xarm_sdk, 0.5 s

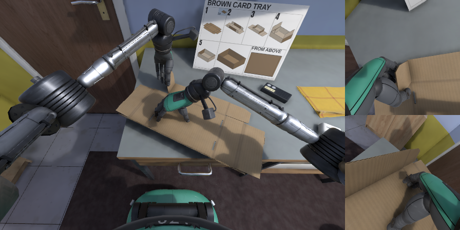R 436 -2 795, 1 3 -100, 4 100 3, 96, tips 16 -11 123, 21 106 124, 4 106 125, -13 107 121, -28 104 102. L 595 20 844, -49 1 -87, -87 1 49, 27, tips 17 -31 123, 20 -75 126, 4 -70 125, -13 -73 122, -28 -75 110. Base. Head 0 44. Camera 167 0 1218, 56 0 -83, 0 -100 0
right.set_servo_cartesian([435.9, -1.9, 795.2, 178.1, 0.5, 177.9])
right.set_gripper_position(850)
right.move_thumb(15.6, -11.0, 123.4)
right.move_index(21.2, 105.7, 123.9)
right.move_middle(3.9, 106.4, 125.5)
right.move_ring(-12.7, 107.0, 121.3)
right.move_little(-28.1, 104.2, 101.9)
left.set_servo_cartesian([595.0, 19.8, 843.8, 150.4, 0.5, -90.8])
left.set_gripper_position(238)
left.move_thumb(17.4, -30.7, 122.9)
left.move_index(20.2, -75.4, 125.6)
left.move_middle(3.8, -69.7, 125.1)
left.move_ring(-12.7, -73.2, 121.8)
left.move_little(-27.7, -75.1, 109.6)
base.move(0.0, 0.0, 0.0)
head.move(0.0, 44.0)

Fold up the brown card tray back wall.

right.set_servo_cartesian([436.1, -1.4, 791.9, 177.5, 0.4, 178.1])
right.set_gripper_position(771)
right.move_thumb(12.5, -5.3, 124.2)
right.move_index(21.5, 106.3, 124.0)
right.move_middle(4.8, 106.4, 124.5)
right.move_ring(-12.8, 106.2, 121.4)
right.move_little(-28.0, 104.1, 102.6)
left.set_servo_cartesian([594.7, 19.2, 844.2, 150.3, 0.1, -91.2])
left.set_gripper_position(258)
left.move_thumb(15.0, -26.3, 123.6)
left.move_index(21.0, -72.9, 125.1)
left.move_middle(3.8, -70.9, 124.9)
left.move_ring(-12.7, -70.0, 121.3)
left.move_little(-27.7, -71.8, 109.1)
base.move(0.1, 0.0, 0.0)
